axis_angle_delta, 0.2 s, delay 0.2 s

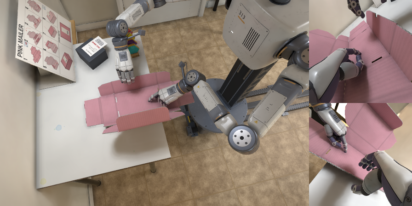R 575 -185 889, 3 8 -100, 31 95 9, 58, tips 15 10 124, 21 83 125, 4 83 125, -12 83 122, -27 84 111. L 489 -27 795, 22 -6 -97, -95 20 -22, 0, tips 33 -78 94, 29 -109 122, 6 -40 64, -10 -37 59, -22 -37 55. Camera 717 344 1761, -18 -36 -92, -87 49 -2

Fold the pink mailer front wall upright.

right position: 1.2 0.7 0.1; rotation: -0.38 0.14 0.91 2.7; gripper: 4.9; thumb: 0.0 0.4 0.0; index: 0.0 -0.4 0.0; middle: 0.0 -0.3 0.0; ring: 0.0 -0.3 0.0; little: 0.0 -0.1 -0.1
left position: -0.6 0.3 -1.4; rotation: 0.48 0.88 -0.06 3.7; thumb: 0.0 0.1 -0.1; index: -0.3 2.9 0.6; middle: 0.0 0.0 0.0; ring: 0.0 -0.1 0.0; little: 0.0 0.0 0.0
